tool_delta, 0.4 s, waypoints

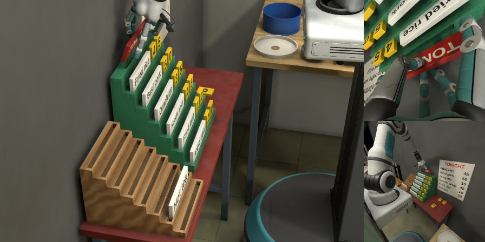R -143 818 1601, -45 88 17, -86 -47 18, 11, tips 0 -14 147, 93 -31 143, 9 11 146, -8 10 147, -93 -30 143. Base. Camera 1191, -1 58 82, 100 1 0

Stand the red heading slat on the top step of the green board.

R501498507499491496489t500506497i500500500m501496499r500495498l500500500 B500500500
